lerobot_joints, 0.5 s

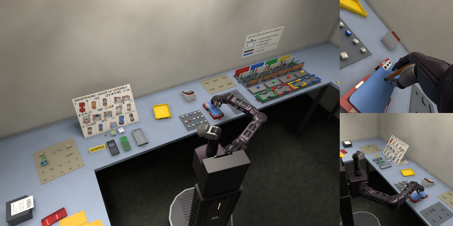R joints 116 63 -110 96 87 -48 17, 575 -265 893, 17 1 -98, 93 33 17, 18, tips 13 24 104, 20 55 105, 5 55 105, -8 34 55, -19 33 50. Torso joints 461. Base. Camera -716 481 2276, 67 -20 -72, -27 -96 1
{"j1.pos": 116.1, "j2.pos": 62.7, "j3.pos": -109.7, "j4.pos": 96.5, "j5.pos": 87.2, "j6.pos": -47.7, "j7.pos": 16.9, "grip.pos": 23, "thumb_x.pos": 12.8, "thumb_y.pos": 24.0, "thumb_z.pos": 104.3, "index_x.pos": 19.8, "index_y.pos": 54.7, "index_z.pos": 105.2, "middle_x.pos": 5.2, "middle_y.pos": 55.4, "middle_z.pos": 104.9, "ring_x.pos": -8.2, "ring_y.pos": 33.8, "ring_z.pos": 54.9, "little_x.pos": -18.5, "little_y.pos": 32.9, "little_z.pos": 49.6, "t1.pos": 461.1, "forward.pos": 0.0, "left.pos": 0.0, "turn_left.pos": 0.0}

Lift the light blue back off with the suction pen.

{"j1.pos": 116.1, "j2.pos": 62.7, "j3.pos": -109.7, "j4.pos": 96.4, "j5.pos": 87.2, "j6.pos": -47.7, "j7.pos": 16.9, "grip.pos": 6, "thumb_x.pos": 12.9, "thumb_y.pos": 31.1, "thumb_z.pos": 104.3, "index_x.pos": 19.8, "index_y.pos": 46.5, "index_z.pos": 105.3, "middle_x.pos": 5.2, "middle_y.pos": 47.7, "middle_z.pos": 105.0, "ring_x.pos": -8.3, "ring_y.pos": 33.9, "ring_z.pos": 55.3, "little_x.pos": -17.3, "little_y.pos": 32.9, "little_z.pos": 49.7, "t1.pos": 461.1, "forward.pos": 0.0, "left.pos": 0.0, "turn_left.pos": 0.0}
